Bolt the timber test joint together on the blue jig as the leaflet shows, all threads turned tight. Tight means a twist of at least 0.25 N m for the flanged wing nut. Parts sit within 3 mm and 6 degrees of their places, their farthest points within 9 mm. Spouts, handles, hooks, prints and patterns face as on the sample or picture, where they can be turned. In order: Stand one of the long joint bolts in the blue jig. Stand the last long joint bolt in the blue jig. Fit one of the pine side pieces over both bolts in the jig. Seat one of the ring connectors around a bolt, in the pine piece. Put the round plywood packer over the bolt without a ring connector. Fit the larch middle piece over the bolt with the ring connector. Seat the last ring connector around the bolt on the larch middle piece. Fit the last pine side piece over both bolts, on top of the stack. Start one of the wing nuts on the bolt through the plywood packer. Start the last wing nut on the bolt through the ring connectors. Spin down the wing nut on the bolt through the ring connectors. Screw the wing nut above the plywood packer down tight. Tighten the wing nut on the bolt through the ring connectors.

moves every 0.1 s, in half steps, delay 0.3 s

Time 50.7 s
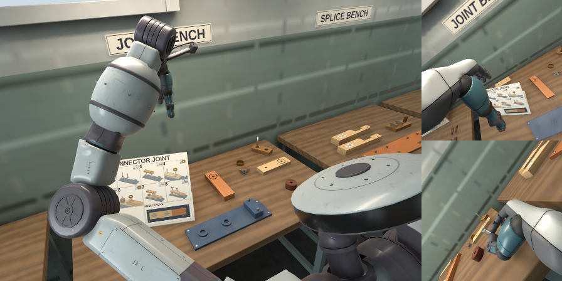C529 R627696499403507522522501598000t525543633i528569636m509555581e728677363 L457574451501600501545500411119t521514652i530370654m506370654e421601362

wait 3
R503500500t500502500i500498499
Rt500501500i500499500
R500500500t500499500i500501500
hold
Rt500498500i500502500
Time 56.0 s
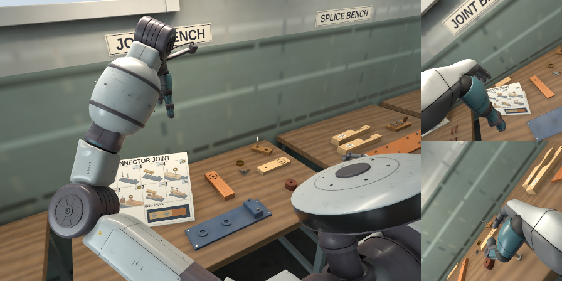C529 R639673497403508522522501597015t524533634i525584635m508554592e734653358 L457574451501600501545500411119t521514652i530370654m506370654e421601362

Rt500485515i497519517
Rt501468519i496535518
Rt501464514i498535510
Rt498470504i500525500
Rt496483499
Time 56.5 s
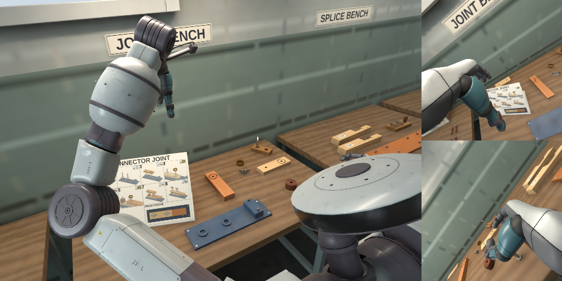C529 R639673497403508522522501598023t524529640i524591644m508554592e734653358 L457574451501600501545500411119t521514652i530370654m506370654e421601362

Rt497492498i500504499
hold
hold
R496500502506500489500t500503501i500498501
R490500502513498477500t500506501i500494502
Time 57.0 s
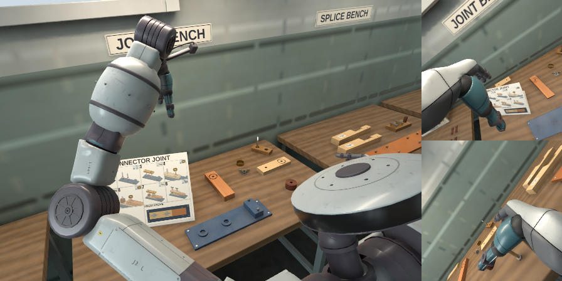C529 R639673497403508522522501598082t522487652i522626654m508554592e734654358 L457574451501600501545500411119t521514652i530370654m506370654e421601362

R486498504522494464500t500510501i500491502
R483500505526490452500t500511501i500490501e504456521
R482500506529486446500t500511500i500490500
R482500506530484444500t499510500i499490500
R482500506527480447500t499510500i499490500
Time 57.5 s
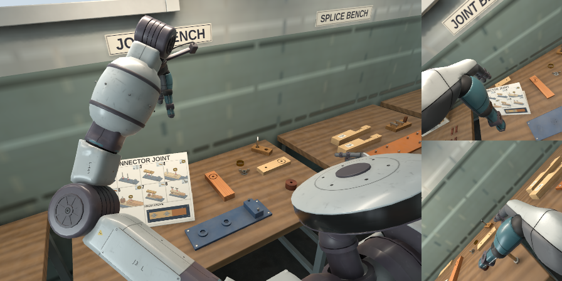C529 R637673497404520522520489597075t522493653i522623655m508554592e734651360 L457574451501600501545500411119t521514652i530370654m506370654e421601362

R482498506525478451500t500510500i500490500e494430539
R483500505521476452500t500510500i500491500e491430539
R486500504519476454500t500509500i500491500e489432535
R486500504517474454500t500509500i500490500e486432540
R483500505515472456500t500509500i501490500e483436543
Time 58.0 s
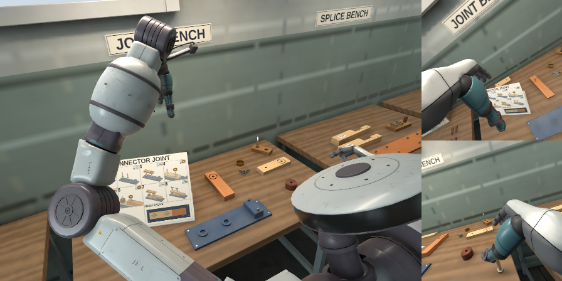C529 R633675498420557518493461592050t521509654i521606655m508554592e734634368 L457574451501600501545500411119t521514652i530370654m506370654e421601362

R485500503513470456500t500509500i501489500e481442546
R486502504511466455500t500509500i501493500
R486500504509462451500t500499500i500497500
R483502505506458451500t501503499i501494499m500500499
R485502503504458451500t500501500i500497500m500500501
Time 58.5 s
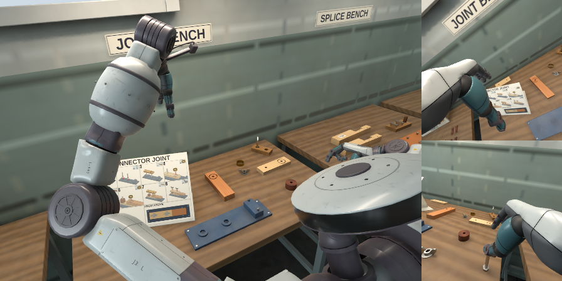C529 R631676499445583512456459580029t521523654i522591655m509554592e730617379 L457574451501600500545500411119t521514652i530370654m506370654e421601362

R486502504499458453500t500505500i500498500
R489502504498460455500t500501500i500499500m500500501e483536569
R492504504497470466500t500505499i500495499m500500498e486550561
R496506502496480479500t500502500i499500500m500501500e490544544
R499504502498490490500i500502500
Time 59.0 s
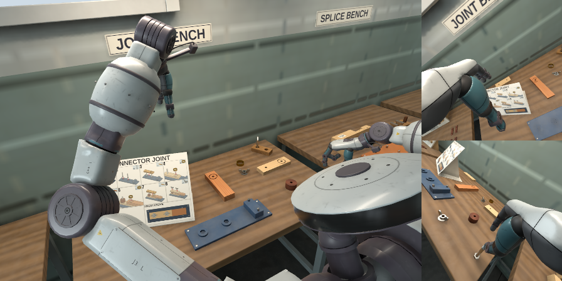C529 R629678500482598504418483554021t521528653i523585655m509554593e724612394 L457574451501600501545500411119t521514652i530370654m506370654e421601362

Rm500500501
Ri500501500
hold
hold
hold
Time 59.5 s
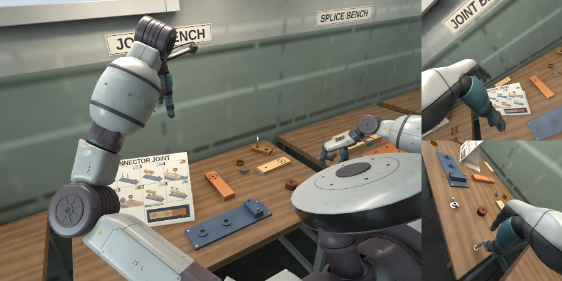C529 R629679500499600500408499540018t522531653i523585655m509555593e722620404 L457574451501600500545500411119t521514652i530370654m506370654e421601362

R509510495498500499500t500501500
R518522491500500497500t500505499i500496499m500500499
R515534491t500502500i500498500m500500501
R507540495m500500501
R503540500t500504499i500497499m500500498
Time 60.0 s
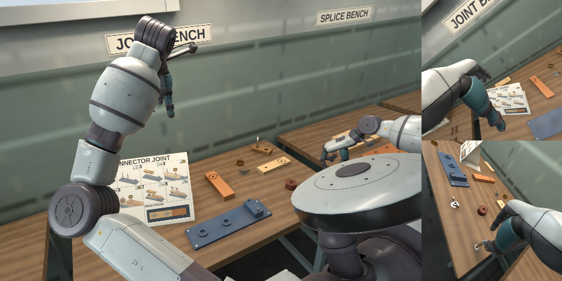C529 R630680500500600500408500540018t522531653i523585655m509554593e722620403 L457574451501600500545500411119t521514652i530370654m506370654e421601362

R502534501t499500500i500499500m500501500
R500520500t500503499i500497499m500500499
Rt500504499i500496499m500500496
Rt500499500i500501500m500500501
Rt500501500i500499500m500500501
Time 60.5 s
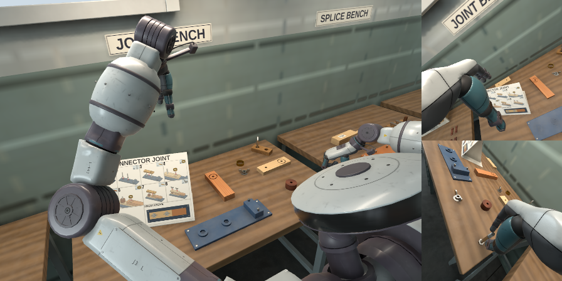C529 R631689499501600500408501540013t521535653i523582654m509555592e722618402 L457574451501600500545500411119t521514652i530370654m506370654e421601362

Rt500497501i500504501m500500503
Rt500502501i500499501
Rt500503501i500498501
Rt500504500
Rt500505500i501495500
Rt500505500i501494500
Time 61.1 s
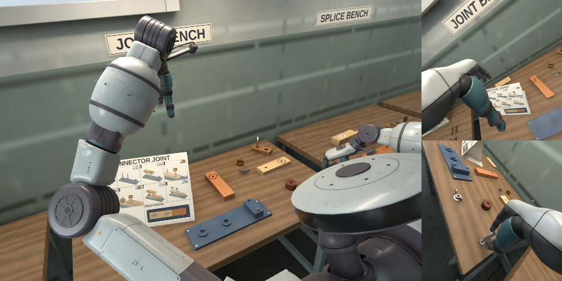C529 R631689499501600500408501540011t521536653i523581655m509554593e722618402 L457574451501600501545500411119t521514652i530370654m506370654e421601362

hold
Rt500504500i500495500
Rt499504500i500495500
Rt500505500i500499500
Rt500504498i501495498m500500499
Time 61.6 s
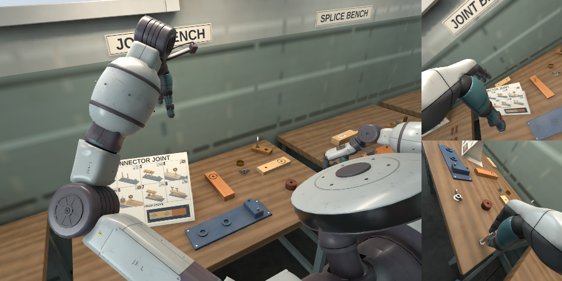C529 R631689499501600500408500540001t522543653i524574655m509554593e722618402 L457574451501600501545500411119t521514652i530370654m506370654e421601362

Rt501508497i502490497m500500496
Rt501511496i502486495
Rm500500496
Rt502513496m500500496
Rm500500496
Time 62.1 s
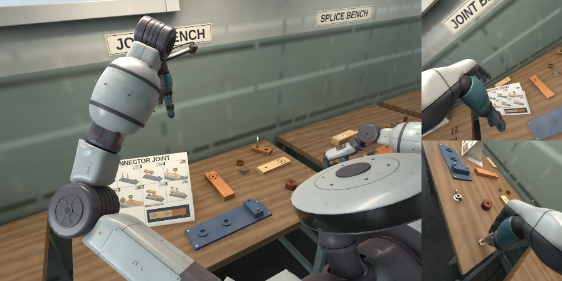C529 R631690499501600500408500540000t521545653i524572655m509555590e722618402 L457574451501600501545500411119t521514652i530370654m506370654e421601362

Rm500500496
R500496500
R500478500m500500496
R496456499500498500500
R476438488500486500500m500500496
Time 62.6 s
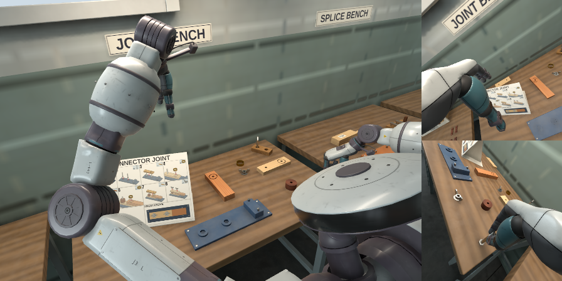C529 R631690499501600500408501540000t521545653i524571655m509555584e722618402 L457574451501600501545500411119t521514652i530370654m506370654e421601362

R449434477500474500500
R424452464500468500500m500501498
R408474458499470502500
R400490452497470500500
R400494452497470500500
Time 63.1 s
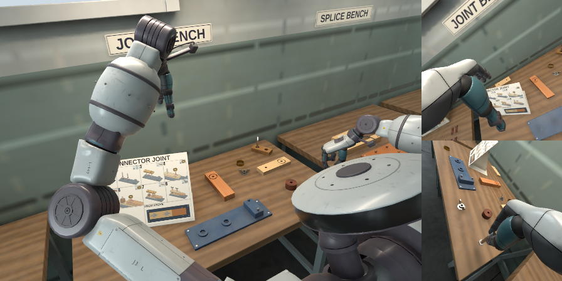C529 R625677495500600501404500529000t521545653i524571655m509555579e722620404 L457573451501600501545500411119t521514652i530370654m506370654e421601362

R398496451500470500500e446630582
R397494452500470500500e435618583
R397492452499468502500e419604586
R397494452497468500500
R397496452499468502500
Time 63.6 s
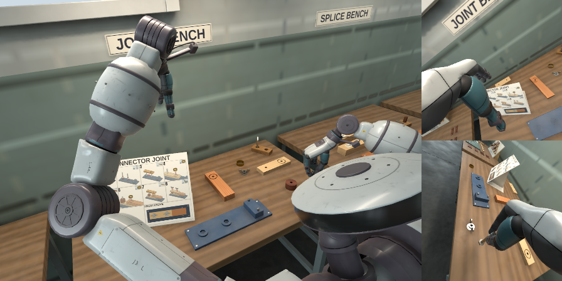C529 R599674483500600501400500503000t521545653i524571655m509556579e714646421 L457574451501600500545500411119t521514652i530370654m506370654e421601362

R398496451500470500500
R400494452500470500500
R398494451499468502500
R398494451499468502500
R400496452499470502500
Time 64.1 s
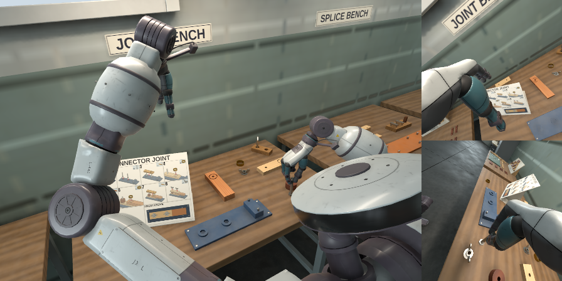C529 R573673471500600500403501475000t521545653i524571655m509556579e692668441 L457574451501600500545500411119t521514652i530370654m506370654e421601362

R399494454500470500500
R400494452499470502500
R400494452499470502500
R399496454499472502500
R397496455500472500500
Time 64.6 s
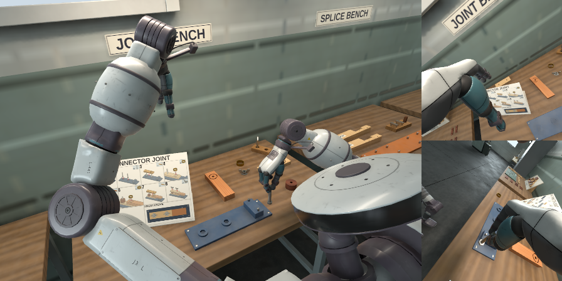C529 R547672459500600500414500449000t521545653i524571655m509556579e663677457 L457574451500600500545500411119t521514652i530370654m506370654e421601362

R397496455500472500500
R395496458500470503500
R395498461500470503500
R393502467500468500500
R393504470500466500500e368494498
